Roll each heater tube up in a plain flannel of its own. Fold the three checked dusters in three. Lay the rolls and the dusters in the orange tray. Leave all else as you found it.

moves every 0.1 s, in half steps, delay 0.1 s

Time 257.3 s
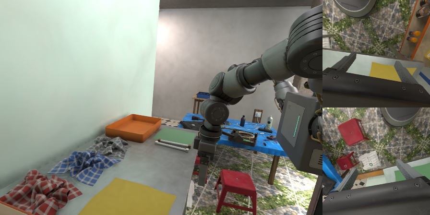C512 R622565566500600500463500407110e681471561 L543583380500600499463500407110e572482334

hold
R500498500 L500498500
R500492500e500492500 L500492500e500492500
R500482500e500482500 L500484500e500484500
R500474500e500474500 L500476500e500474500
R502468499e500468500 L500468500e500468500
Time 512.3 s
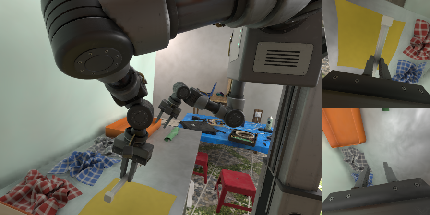C512 R504573474459591511588542479040e598552472 L479585371484599505406483529016e474490315

R499498498
hold
hold
L500500500
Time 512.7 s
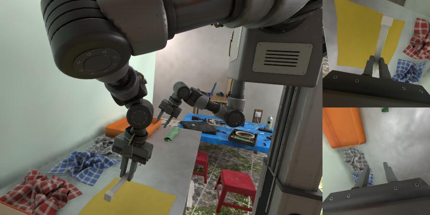C512 R504573474459591511588542479040e598552472 L479585372484599505406483529016e474490315

hold
hold
L494516500498500494500
L486538502497502488500
L476558503496502485500
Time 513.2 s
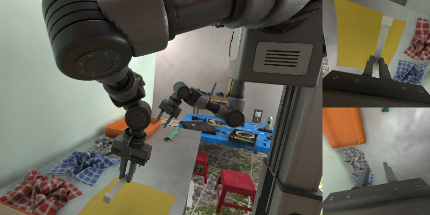C512 R504573474459591511588542479040e597552472 L478589371488599503405487530016e474491316

L472570504495502481500
L476568503495502483500
L482556503497502488500
L490538501
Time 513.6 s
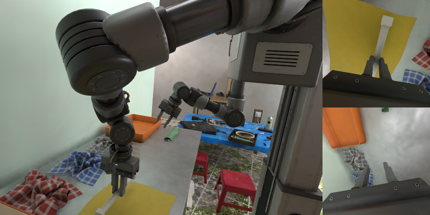C512 R504573474459591511588542479040e597552472 L472603372500600500405500531016e476498322

L496528499
L500522500
L500518500
L500516500
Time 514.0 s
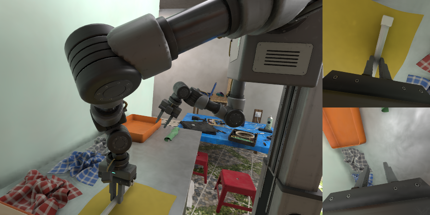C512 R504573474459591511588542479040e598552472 L472609372500600500405500532016e477501324

L500514500
L500510500
L500506500
hold
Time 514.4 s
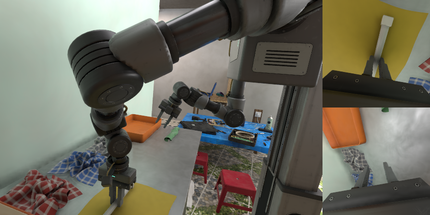C512 R504573474459591511588542479040e598552472 L472611372500600500405500531016e478503325

hold
hold
L500498500500500500509
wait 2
L500500500
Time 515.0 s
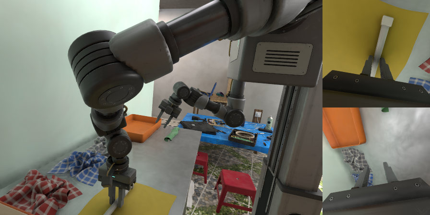C512 R504573474459591511588542479040e598552472 L472611372500600500405500532025e477503325

L500500500500500500509
hold
hold
hold
L500498500500500500511
